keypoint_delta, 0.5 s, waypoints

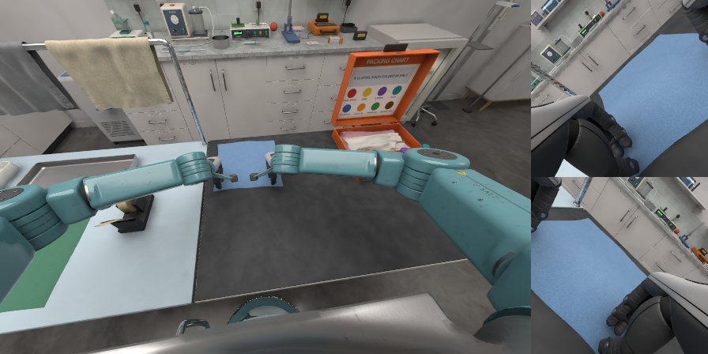R 22 507 402, -1 100 2, -14 -2 99, 15, tips 15 20 124, 21 51 126, 4 49 126. L -164 507 380, 0 100 2, 13 2 -99, 13, tips 15 -24 125, 22 -53 125, 4 -51 126. Base. Head -8 52. Camera 522, 0 79 62, 100 0 0

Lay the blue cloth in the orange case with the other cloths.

R501505500498500514502500485t504538488i498478489m501487493 L499506499499499512502499486t504464488i497521490m501511493 B500500500
